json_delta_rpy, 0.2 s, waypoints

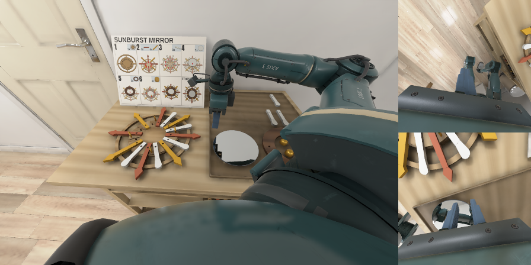R 341 -311 875, 0 1 -100, 70 -72 0, 28. L 328 247 976, -1 -1 -100, -3 -100 1, 0. Base. Head -37 46. Camera 94 -49 1186, 56 -42 -72, -61 -80 0

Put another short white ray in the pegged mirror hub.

{"right": {"position": {"x": -25.9, "y": -83.5, "z": -0.8}, "rotation": {"roll": -0.3, "pitch": 0.1, "yaw": 37.7}}, "left": {"position": {"x": 0.0, "y": 0.1, "z": -0.4}}, "base": {"forward": -0.1, "left": 0.1, "turn_left": 0.0}}
